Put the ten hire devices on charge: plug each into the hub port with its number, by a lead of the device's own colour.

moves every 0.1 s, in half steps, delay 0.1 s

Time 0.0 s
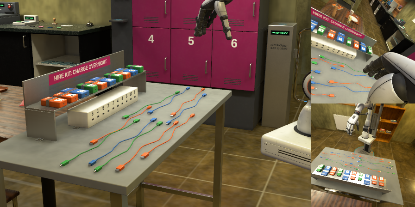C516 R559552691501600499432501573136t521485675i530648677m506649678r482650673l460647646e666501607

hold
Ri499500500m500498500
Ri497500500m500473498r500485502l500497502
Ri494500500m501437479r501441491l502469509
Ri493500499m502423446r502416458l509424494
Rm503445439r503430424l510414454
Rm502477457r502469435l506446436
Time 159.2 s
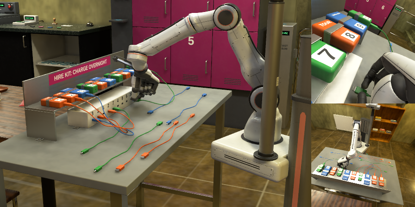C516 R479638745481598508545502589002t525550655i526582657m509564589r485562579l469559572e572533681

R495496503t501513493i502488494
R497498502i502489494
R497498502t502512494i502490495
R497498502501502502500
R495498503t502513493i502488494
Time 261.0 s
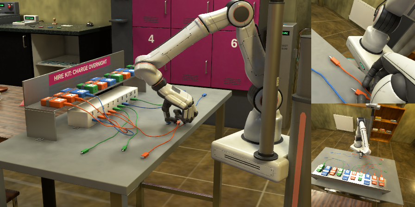C516 R526643675503598518599500485009t524545656i525587657m509562606r486557594l470555584e580529667

Rt500501500
hold
hold
R506500501
R510496500t500499500
R519496499
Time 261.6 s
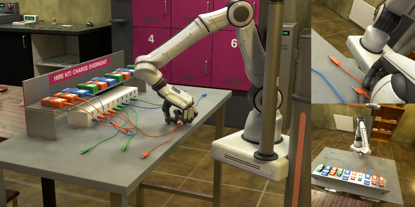C516 R526643675503598518599500485007t524546655i525587657m509562606r486557594l470555584e580529667

R523498498t500500499
R513502498t500501499
R500506500
hold
hold
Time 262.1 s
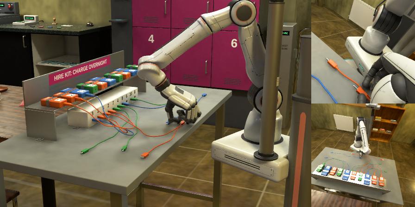C516 R529644675503598518599499485007t524546654i525587657m509562606r486557594l470555584e582528667

hold
hold
R512498499t500499501
R519496499
R516498498
R509502499
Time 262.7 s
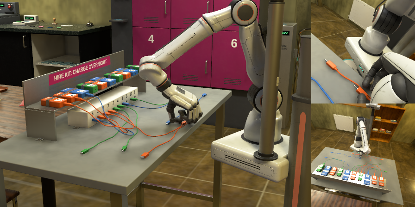C516 R531644674503598518599499485007t524546655i525587657m509562606r486557594l470555584e583528667

hold
hold
hold
Rt500506500i500495500
hold
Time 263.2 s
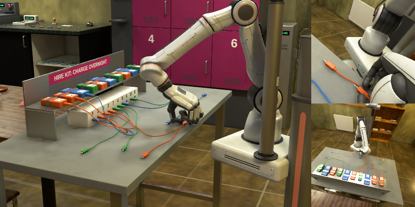C516 R532644674503598518599499485007t524546655i525587657m509562606r486557594l470555584e584527667

Ri501495500
Rt500498500i501494500
Rt500499499i500498499
Rt502510495i502490494m500500498r500500497l500500498
Rt503521490i504482489m500499495r500500496l501500496
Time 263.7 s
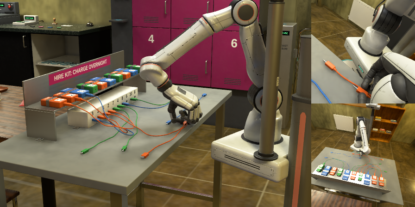C516 R532644674503598518599499485002t524549655i526581657m509562605r486557594l470555584e584527667

Rt504527486i505476485r500500496l501501496
Rm500500495r500500496l501501496
Rt504521489i497480488m500500495r500500496l501501496
Rt504517492i501482490r500500496
Rt505513494i502486492m500500496r500501496l500501497
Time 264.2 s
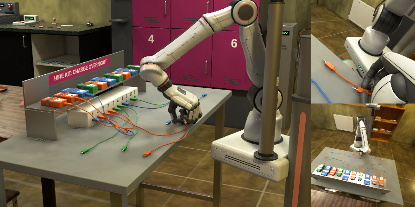C516 R532644674504598518599499485000t521553654i526581657m509562597r486557587l470557578e584527667

Rt504512495i501487493m500500496r500501496l500501497
Rm500500496r500501496l500501497
Rm500500496r499501496l500501497
R503488500
R503474500m500501497r499502498l500501498
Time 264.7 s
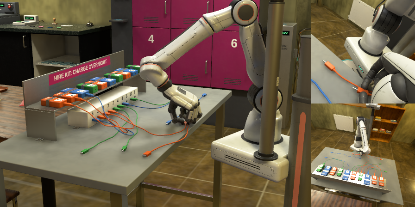C516 R532644674504598518599499485000t522552655i526580657m509562591r486558581l469558573e584527667

R501450502
R501430502t504514493i503486492m500502499r500502499l500501500
R489410505500492500500t505517492i504483491r500502499
R474396511502484499500t505519490i504481488
R443406523502466499500t505522489i503479487
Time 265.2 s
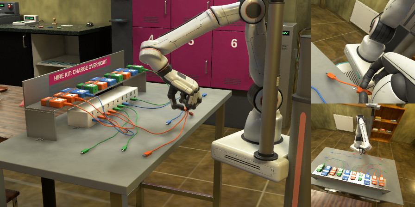C516 R530626675502599517599500490000t523553655i530580658m509564589r486561579l469560572e591525668

R412428535502448499500t505524487i501477485
R394448541503438498500t506526485i504474483
R387460545504432499500t507527484
R384468548504430502500
R383472549504430502500i505473482
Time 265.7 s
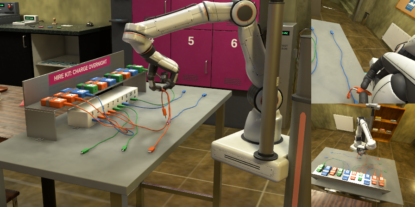C516 R504609685494599515592499540000t522553655i526580658m509564589r486561579l469560572e582528666

R380476548502430503500
R380480548502430503500
R383488549503434505500
R387498548502442506500
R405518543502460506500
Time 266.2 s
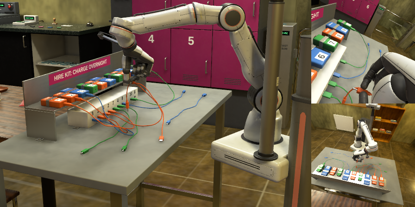C516 R472605697487599509551499586000t522553655i526580658m509564589r486561579l469560572e572532666

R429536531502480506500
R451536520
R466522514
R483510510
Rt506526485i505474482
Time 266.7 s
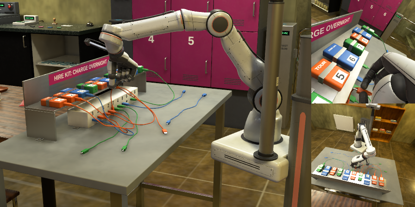C516 R456613704485599507539500592000t522553655i526580658m509564589r486561579l469560572e561538668

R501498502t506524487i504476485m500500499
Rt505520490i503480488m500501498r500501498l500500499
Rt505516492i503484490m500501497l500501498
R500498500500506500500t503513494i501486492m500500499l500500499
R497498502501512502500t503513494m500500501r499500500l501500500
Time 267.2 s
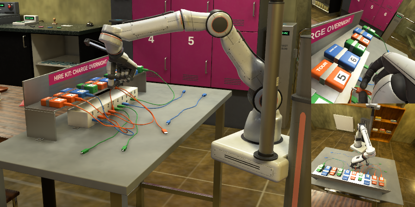C516 R456613704484598507540500592000t523553655i528580658m509565587r486562578l468560571e561538668

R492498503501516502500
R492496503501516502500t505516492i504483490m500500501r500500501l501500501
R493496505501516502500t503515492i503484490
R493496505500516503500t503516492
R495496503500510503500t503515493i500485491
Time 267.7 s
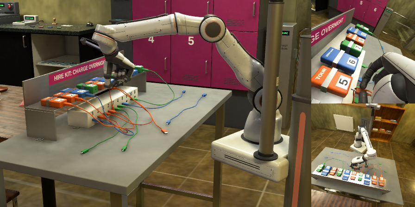C516 R453612705484598511553499585000t521553655i526580658m509565588r486562579l468560572e555543668

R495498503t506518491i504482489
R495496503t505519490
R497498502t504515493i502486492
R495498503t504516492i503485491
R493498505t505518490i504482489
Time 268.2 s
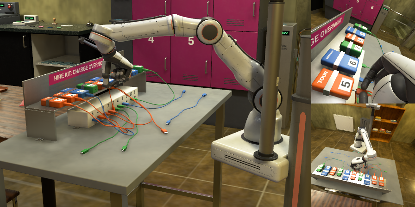C516 R452612706483598511555500583000t521553656i526580659m509565588r486562579l468560572e552545668

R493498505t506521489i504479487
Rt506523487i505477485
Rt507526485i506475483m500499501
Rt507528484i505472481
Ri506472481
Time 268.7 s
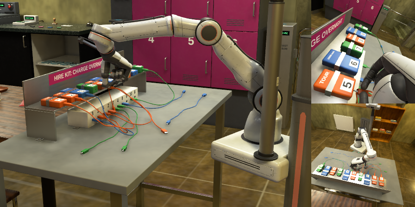C516 R451612706483598511555500583000t520553655i526580659m509564589r486562579l468560572e551546669

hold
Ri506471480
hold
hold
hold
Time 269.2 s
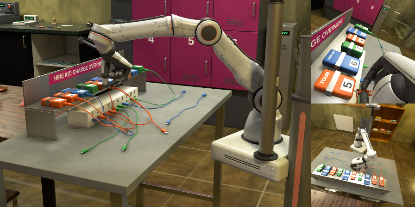C516 R451612706483598511555500583000t520554655i525581660m509564589r486562579l468560572e551546669

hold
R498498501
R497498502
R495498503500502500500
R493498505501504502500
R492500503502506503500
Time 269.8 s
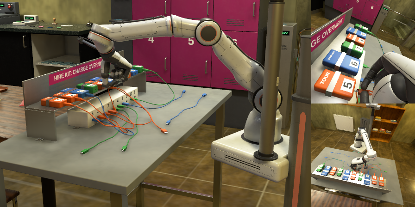C516 R451612706483598511556500583000t520555654i525581661m509564589r486562579l468560572e550547669

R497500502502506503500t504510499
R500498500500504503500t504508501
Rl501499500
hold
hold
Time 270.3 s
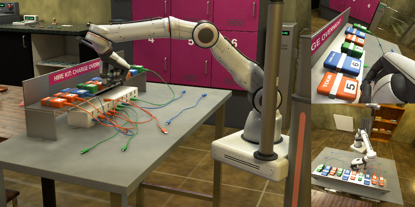C516 R449612707482598513559501580000t524570643i526576659m509564589r486562579l469560572e548549669

R512494496500498500500
R524490493500494500500t503504503i505480485m500500502r500499502l501499502
R542482490499486498500t502491508i502494492m500497505r499500505l502496504
R556482490499478496500t500478511i499508496m499499513r500496511l501498507
R563482492499470496500t500477511i499512497m499499513r500498508l501498510
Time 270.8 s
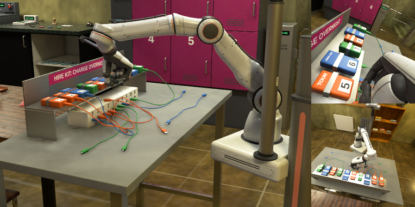C516 R453611705482598511555501584000t524569643i526577659m509563591r486561581l469558574e555543668

R566486493498462494500i499509498
R567488494499460496500t500492503r500500503l500499505
R563492495500462497500m500500502r500500503l500500502
R549494497499470498500
R534496500499480498500r500499502
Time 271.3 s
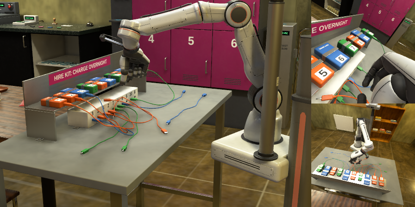C516 R470608703482598505524500597008t524545654i525588656m509562604r486558591l469555584e581528668

R517498500500490500500
R507498500
R503498500r500500501
hold
R501500502t500498500i500502500
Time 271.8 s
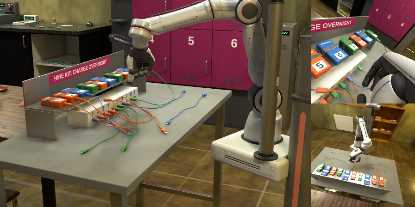C516 R474608703482598503514500599009t524545655i525588656m509561605r486557593l469555584e588526669

R493502500
R486508500501500502500
R477514499
R470516499501500504500
R467518499501500504500
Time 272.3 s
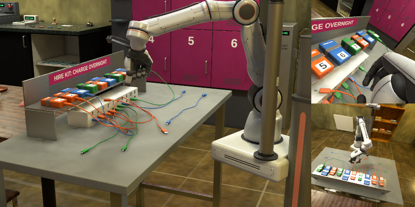C516 R471610703482598503514499599011t524543655i525590656m509562605r486557594l469555585e585527668

R466520500501500504500
R466520500500500507500
R466520500500500507500
R466520500
R466522500501500504500
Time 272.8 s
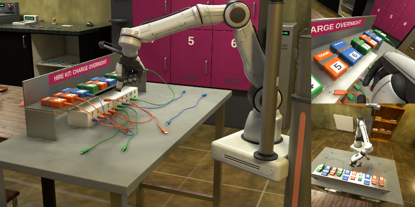C516 R461615703478597504514500599011t524543655i525590656m509561605r486557594l470555585e576530668

R467524501502500506500
R470526502
R474528501
R480530502500500503500
R490526503
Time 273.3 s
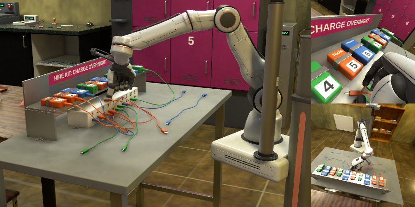C516 R451623703475597505514499599011t524543655i525590656m509561605r486557594l470555585e567534668

R496518501
R500510500
hold
hold
R500498497t501503500i500499500
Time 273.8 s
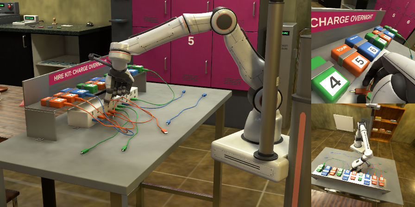C516 R449628703474597504514499599011t524543654i525590656m509561605r486557594l470555585e565536668

R498498497t501507498i501495498m500500497r500500497l501500498
Rt501511496i501491496m500500495r500500496l501501496
Ri501492497r500500496
Rt500506498i500494498m500500495r500500496l501501496
Rt500500501i500500501m500500496r500500496l501501497
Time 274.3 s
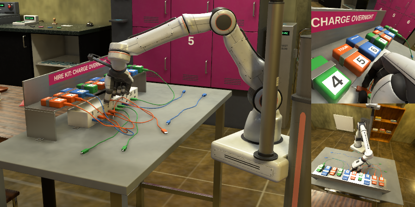C516 R449628703474597504514499599000t525553652i526584654m509561600r486557590l470556581e564536668

Rt499496502i499503502m500500496r500500496l501501497
Rm500500496r500501496l500501497
Rt500499501i500501501m500501498
Rt500501501i500500501m500500510r500500508l500498508
Rt500505501i500496501m500500511
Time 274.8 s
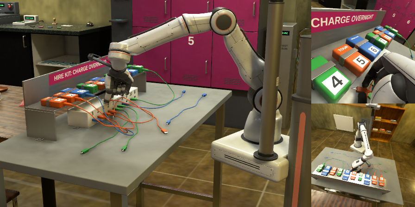C516 R449628703474597504514499599003t525550654i525586656m509562595r486558584l470558576e564536668

hold
Ri500495500
Rt500505497i501493497m500500499r499500499l500500499
Rt502515492i503485491m500500496r499500496l500500496
Rt503523486i505477485m500500495l501500496
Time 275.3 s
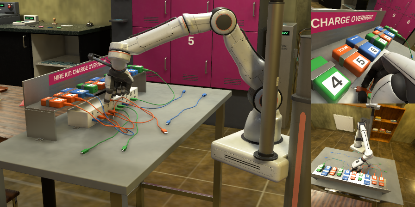C516 R449627703474597504514499599000t525553654i525583657m509561604r486557593l470556584e565536668

Ri505478486m500500495r500500496l501501496
Rt502519490i504480489m500500495r500501496l501501496
Rt501515493i503484492m500500496r500501496
Rt500510495i502488494m500500496r500501496l501501497
Ri502489494m500500496r500501496l500501497
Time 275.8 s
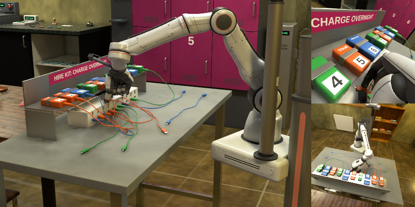C516 R449628703474597504514499599000t526554654i526583656m509562596r486558586l470557578e565536668

R508492497i502489494m500500496r500501496l500501497
R515484497499504498500m500500496r500501496l500501497
R528476495499510496500
R540472494498516494500t500511495i502488494m500502498r499502498l500501498
R543466494498520494500t501514493i503485492
